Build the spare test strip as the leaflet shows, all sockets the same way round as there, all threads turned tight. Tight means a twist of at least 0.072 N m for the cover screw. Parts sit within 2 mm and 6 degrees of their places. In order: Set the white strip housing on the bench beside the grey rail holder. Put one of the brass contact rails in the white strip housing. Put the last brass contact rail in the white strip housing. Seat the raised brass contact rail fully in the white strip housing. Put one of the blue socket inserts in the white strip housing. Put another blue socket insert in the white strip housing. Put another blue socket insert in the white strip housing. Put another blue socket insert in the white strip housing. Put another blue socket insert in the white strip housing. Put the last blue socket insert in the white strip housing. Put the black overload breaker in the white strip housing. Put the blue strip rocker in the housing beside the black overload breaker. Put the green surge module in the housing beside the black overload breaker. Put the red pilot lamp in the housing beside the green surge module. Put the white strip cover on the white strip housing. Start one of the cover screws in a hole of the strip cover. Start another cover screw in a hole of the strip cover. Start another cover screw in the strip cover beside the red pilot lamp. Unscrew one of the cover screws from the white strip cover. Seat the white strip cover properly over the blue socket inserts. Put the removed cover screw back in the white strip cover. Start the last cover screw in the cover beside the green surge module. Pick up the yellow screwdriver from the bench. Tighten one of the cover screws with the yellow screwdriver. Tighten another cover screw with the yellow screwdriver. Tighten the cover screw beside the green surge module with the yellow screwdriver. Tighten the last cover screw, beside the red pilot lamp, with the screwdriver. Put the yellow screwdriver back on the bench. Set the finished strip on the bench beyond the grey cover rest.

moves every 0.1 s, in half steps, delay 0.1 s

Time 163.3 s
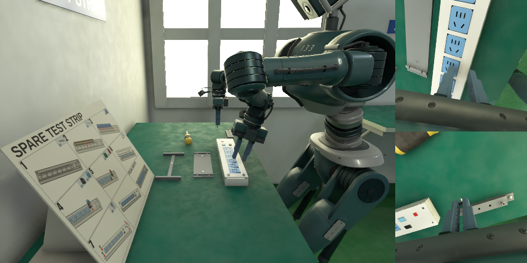C517 R526582543499600501501499600008e578541594 L538591459471596501596529501026e528512393

R498498476500402500500
R499500477500402500500
R501500476500402500500
R499500474500400500500
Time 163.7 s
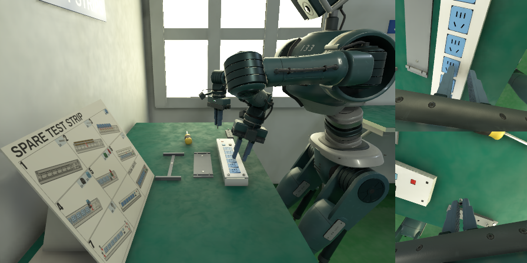C517 R525582538499600501434499575008e574540592 L538591459471596501596529501026e528512393

R499500474500400500500
R499500477500402500500
R499500477500400500500
R501500476500400500500
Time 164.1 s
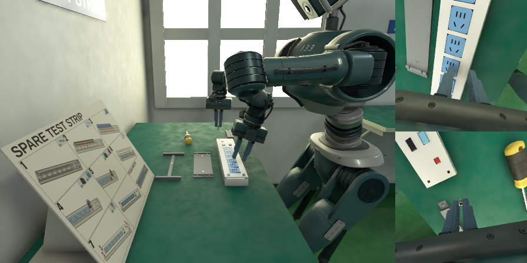C517 R525582533499600500401499510008e570540591 L538591459471596501596529501026e528512393

R501498476500402500500
R499498477500402500500
R499500477502402499500
R501500476502400499500
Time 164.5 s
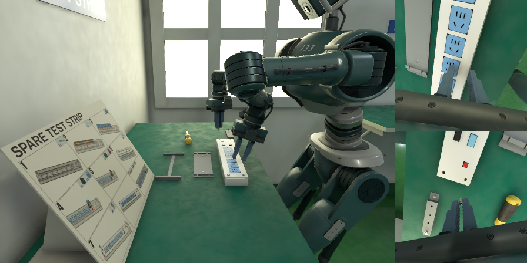C517 R525582528500600500420500440008e566540589 L538591459471596501596529501026e528512393

R499500474500400500500
R498500476500402500500
R500502479502408499500
R502504480502416499500
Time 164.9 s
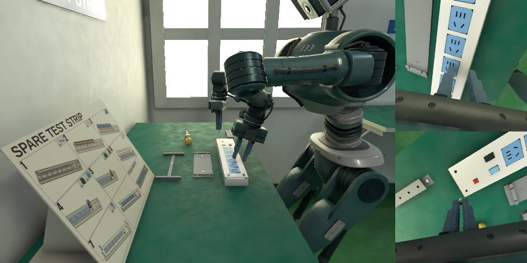C517 R525582522500600500481500402008e561539586 L538591459471596501596529501026e528512393

R500508484500430500500
R498512488500446500500e492508491
R499518493500468500500
R500522497500484500500
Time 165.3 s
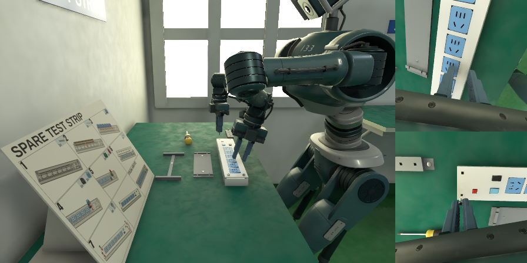C517 R525584519500600501528501404008e559539584 L538591459471596501596529501026e528512393

R502516499
hold
hold
hold
R500506500
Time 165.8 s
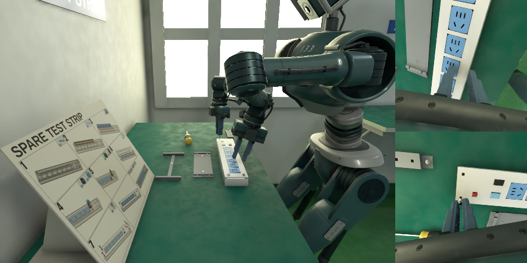C517 R525587519500600501532501405008e559541583 L538591459471596501596529501026e528512393

R499510498497502500500
R499512498
R500512500
R500508500
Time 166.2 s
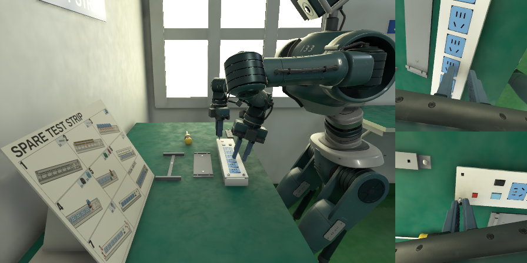C517 R525589518500600500531499405008e560541584 L538591459471596501596529501026e528512393

R500504500
hold
hold
L500504500
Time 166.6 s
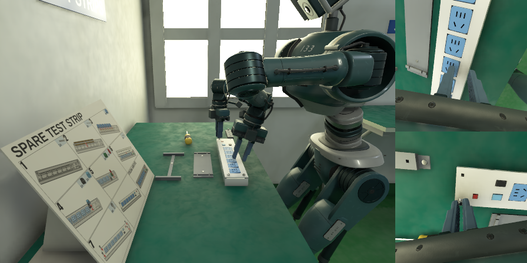C517 R525590518500600500531499405008e560542584 L538591459471596501596529501026e528512393

R497502500 L500510500
R497506500 L500510500
R500508500 L500506500
R500506500498500501500
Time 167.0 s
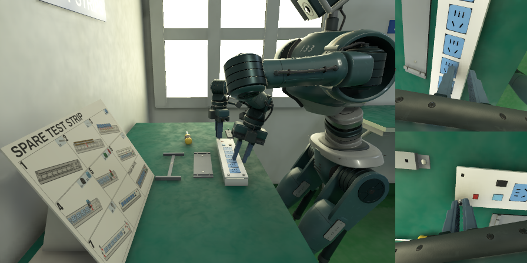C517 R525590519501600500531500405008e560542583 L538593459471596501596529501026e528513394

hold
hold
L500502500500500500495
hold
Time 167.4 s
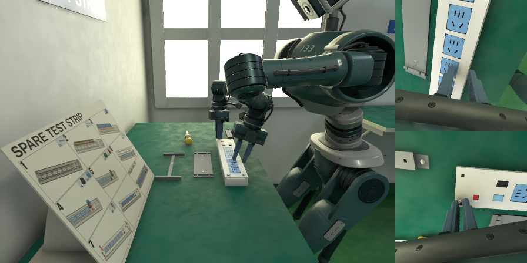C517 R525591519500600499531499405008e560542584 L538593459471596501596529501026e528513394

hold
hold
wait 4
L500504500499500498503
L497502500499500498506
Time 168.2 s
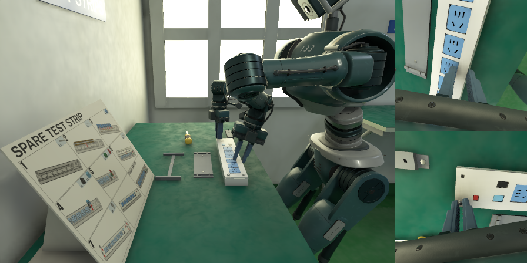C517 R525591519500600499531499405008e560542584 L538593459471596501596529501022e528513394

L497498500
L499490498502500499514
L497490500500500494500
L493496501500500487500
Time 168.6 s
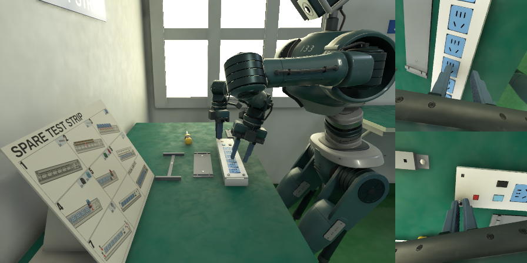C517 R525591519500600499531499405008e560542584 L538592459472596501596528501041e528512393

L487500500500500479500
L484498500502500475500
L482498500501500473500
L482498500501500473500
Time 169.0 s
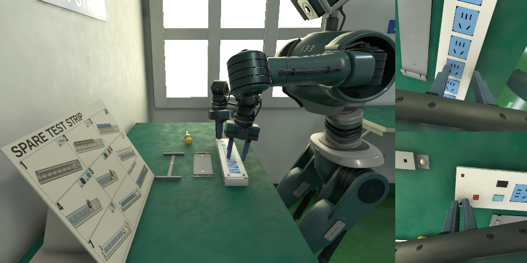C517 R525591519500600499531499405008e560542584 L535591459488599501599512501042e529511390

L486498502499500477500
L492498499500500484500
L496498501501500492500
hold
